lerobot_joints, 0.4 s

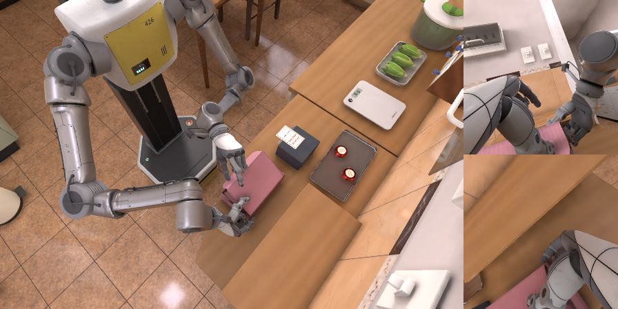R joints 43 45 -37 99 66 -65 115, 723 -140 79, 5 91 -41, 58 -36 -73, 42, tips 12 11 134, 16 91 135, 7 47 80, -11 43 71. L joints 35 13 -57 107 -37 -59 85, 628 -116 152, 66 -45 -60, -68 -1 -73, 46, tips 12 -8 134, 16 -94 135, 7 -47 80, -11 -44 71. Torso joints 738. Base. Camera 806 -311 896, -29 31 -90, 74 67 -1
{"right_j1.pos": 43.1, "right_j2.pos": 44.6, "right_j3.pos": -36.9, "right_j4.pos": 99.2, "right_j5.pos": 66.4, "right_j6.pos": -64.6, "right_j7.pos": 115.1, "right_grip.pos": 40, "right_thumb_x.pos": 12.1, "right_thumb_y.pos": 11.3, "right_thumb_z.pos": 133.9, "right_index_x.pos": 16.4, "right_index_y.pos": 91.2, "right_index_z.pos": 135.2, "right_middle_x.pos": 6.9, "right_middle_y.pos": 47.2, "right_middle_z.pos": 80.2, "right_ring_x.pos": -10.8, "right_ring_y.pos": 43.5, "right_ring_z.pos": 70.9, "left_j1.pos": 35.3, "left_j2.pos": 12.7, "left_j3.pos": -57.1, "left_j4.pos": 106.7, "left_j5.pos": -36.5, "left_j6.pos": -58.6, "left_j7.pos": 84.5, "left_grip.pos": 44, "left_thumb_x.pos": 11.6, "left_thumb_y.pos": -8.2, "left_thumb_z.pos": 134.2, "left_index_x.pos": 16.2, "left_index_y.pos": -93.5, "left_index_z.pos": 135.3, "left_middle_x.pos": 6.7, "left_middle_y.pos": -46.9, "left_middle_z.pos": 80.1, "left_ring_x.pos": -10.6, "left_ring_y.pos": -43.6, "left_ring_z.pos": 71.2, "t1.pos": 738.4, "forward.pos": 0.0, "left.pos": 0.0, "turn_left.pos": 0.0}

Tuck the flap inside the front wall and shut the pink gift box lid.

{"right_j1.pos": 43.1, "right_j2.pos": 44.7, "right_j3.pos": -37.0, "right_j4.pos": 99.4, "right_j5.pos": 66.1, "right_j6.pos": -64.4, "right_j7.pos": 114.6, "right_grip.pos": 41, "right_thumb_x.pos": 12.1, "right_thumb_y.pos": 11.5, "right_thumb_z.pos": 134.1, "right_index_x.pos": 16.4, "right_index_y.pos": 87.7, "right_index_z.pos": 135.2, "right_middle_x.pos": 6.9, "right_middle_y.pos": 47.2, "right_middle_z.pos": 80.3, "right_ring_x.pos": -10.8, "right_ring_y.pos": 43.3, "right_ring_z.pos": 70.3, "left_j1.pos": 34.8, "left_j2.pos": 12.7, "left_j3.pos": -56.3, "left_j4.pos": 103.3, "left_j5.pos": -38.1, "left_j6.pos": -54.4, "left_j7.pos": 86.4, "left_grip.pos": 45, "left_thumb_x.pos": 11.6, "left_thumb_y.pos": -8.3, "left_thumb_z.pos": 133.3, "left_index_x.pos": 16.2, "left_index_y.pos": -93.7, "left_index_z.pos": 135.3, "left_middle_x.pos": 6.7, "left_middle_y.pos": -47.0, "left_middle_z.pos": 80.0, "left_ring_x.pos": -10.6, "left_ring_y.pos": -43.0, "left_ring_z.pos": 70.9, "t1.pos": 738.8, "forward.pos": -0.1, "left.pos": -0.1, "turn_left.pos": 0.0}
